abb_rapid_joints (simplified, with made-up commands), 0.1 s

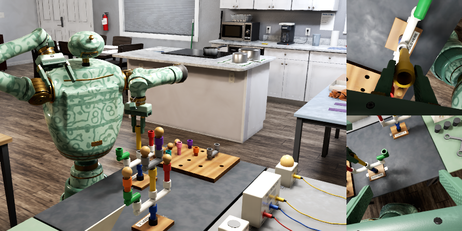R joints 150 62 -69 140 -100 119 -147, 291 -203 459, 60 14 -78, 23 -97 0, 110. L joints 112 26 -94 106 136 -107 54, 441 72 234, 0 -1 -100, -86 -51 1, 29. Torso joints 301. Base. Camera 1771 -721 781, -77 57 -30, 59 81 1
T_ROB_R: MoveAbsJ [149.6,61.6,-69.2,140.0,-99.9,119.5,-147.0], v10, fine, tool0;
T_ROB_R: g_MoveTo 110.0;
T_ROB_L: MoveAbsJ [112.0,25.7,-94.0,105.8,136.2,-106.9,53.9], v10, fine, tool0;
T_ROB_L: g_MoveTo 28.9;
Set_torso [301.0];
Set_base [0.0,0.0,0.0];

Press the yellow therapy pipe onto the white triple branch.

T_ROB_L: MoveAbsJ [111.9,26.0,-94.0,105.9,136.1,-106.9,53.9], v20, fine, tool0;
T_ROB_L: g_MoveTo 18.9;
Set_base [-0.1,0.0,0.0];
